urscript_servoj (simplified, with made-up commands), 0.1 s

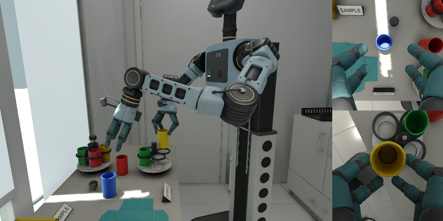R joints 42 16 -65 114 40 -97 115, 381 43 161, 19 22 -96, 78 -63 1, 42, tips 19 -29 131, 19 30 131, -19 14 128, -19 -15 128. L joints 47 35 -43 92 -132 86 -70, 590 198 192, 36 -11 -93, -27 -96 0, 56, tips 19 36 131, 19 -36 131, -19 -37 131, -19 37 131. Torso joints 761. Base. Camera 587 844 411, -25 -95 -19, -97 26 -2
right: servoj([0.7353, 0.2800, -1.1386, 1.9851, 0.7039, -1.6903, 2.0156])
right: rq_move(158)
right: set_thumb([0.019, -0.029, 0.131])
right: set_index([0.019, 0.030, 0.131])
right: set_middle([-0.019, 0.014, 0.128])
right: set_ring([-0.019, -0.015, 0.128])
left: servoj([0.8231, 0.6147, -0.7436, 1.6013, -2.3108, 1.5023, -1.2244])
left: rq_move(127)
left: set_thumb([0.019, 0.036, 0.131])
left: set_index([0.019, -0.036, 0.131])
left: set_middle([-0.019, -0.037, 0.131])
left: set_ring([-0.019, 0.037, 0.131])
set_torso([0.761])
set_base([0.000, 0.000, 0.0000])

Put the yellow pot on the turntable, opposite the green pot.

right: servoj([0.7150, 0.2891, -1.1554, 1.9662, 0.6810, -1.6535, 2.0045])
right: rq_move(191)
right: set_thumb([0.019, -0.018, 0.129])
right: set_index([0.019, 0.014, 0.128])
right: set_middle([-0.019, 0.013, 0.128])
right: set_ring([-0.019, -0.014, 0.128])
left: rq_move(126)
left: set_middle([-0.019, -0.038, 0.131])
set_base([0.000, 0.000, 0.0001])
